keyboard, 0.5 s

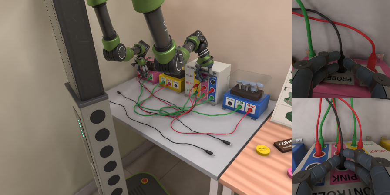R 281 541 1126, -4 99 12, -76 -11 64, 4, tips 0 -10 143, 12 11 145, -12 12 145. L -84 645 1498, 11 99 -4, -63 10 77, 5, tips 0 11 143, 12 -10 145, -12 -11 145. Base. Camera 701, -5 49 87, 100 10 0

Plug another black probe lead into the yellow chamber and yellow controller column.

R> d25 r3 s91 e16 z17 thumb 0 -5 1 index 0 4 1 middle 0 4 1 L> a44 r22 s40 q13 j1 z17 thumb 0 5 1 index 0 -4 1 middle 0 -4 1
